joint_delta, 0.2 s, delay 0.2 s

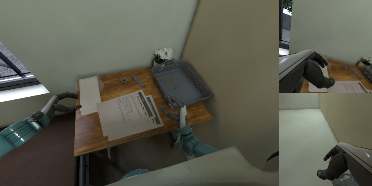R joints -10 30 -31 88 40 62 29, 396 -210 154, 81 59 3, 38 -57 73, 22, tips 15 21 124, 15 72 125, 6 43 74. L joints 31 58 -58 103 9 -9 119, 502 182 154, 22 -84 -49, -97 -25 1, 47, tips 16 -18 124, 21 -79 125, 4 -82 125. Torso joints 343. Camera 127 -19 640, 58 -15 -80, -26 -97 0

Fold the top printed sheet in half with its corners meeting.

R510516441384368605481482t501518496i502481496m500500498 L631477355549540295398508t500506500i500497500m500499500
